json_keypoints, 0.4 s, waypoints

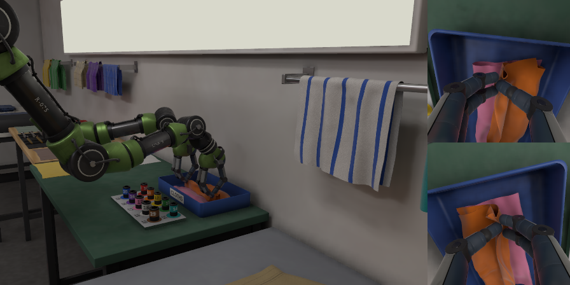R 694 -163 51, 3 0 -100, -99 12 -3, 0, tips 0 -4 142, 12 9 145, -12 12 145. L 693 20 51, 3 0 -100, 100 0 3, 0, tips 0 5 143, 12 -8 145, -12 -7 145. Base. Camera 27 -1212 487, 53 82 -21, 84 -54 0
{"right": {"points": [689.9, -162.8, 170.5, 703.8, -164.6, 50.9, 684.0, -162.1, 50.3], "thumb": [0.0, -3.9, 142.5], "index": [11.5, 8.9, 145.1], "middle": [-11.5, 12.0, 144.5]}, "left": {"points": [689.4, 19.9, 170.6, 703.4, 20.1, 51.0, 683.4, 20.1, 50.3], "thumb": [0.0, 4.6, 142.6], "index": [11.5, -8.2, 144.5], "middle": [-11.5, -6.8, 145.0]}, "base": [0.0, 0.0, 0.000]}

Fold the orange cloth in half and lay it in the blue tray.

{"right": {"points": [707.6, -162.5, 194.1, 728.3, -164.9, 75.5, 708.5, -162.6, 73.7], "thumb": [0.0, 1.4, 139.7], "index": [11.5, 1.3, 142.1], "middle": [-11.5, 8.6, 143.3]}, "left": {"points": [706.5, 19.0, 193.9, 727.5, 19.4, 75.3, 707.6, 19.4, 73.5], "thumb": [0.0, -1.0, 139.8], "index": [11.5, -3.2, 142.6], "middle": [-11.5, -1.8, 142.5]}}
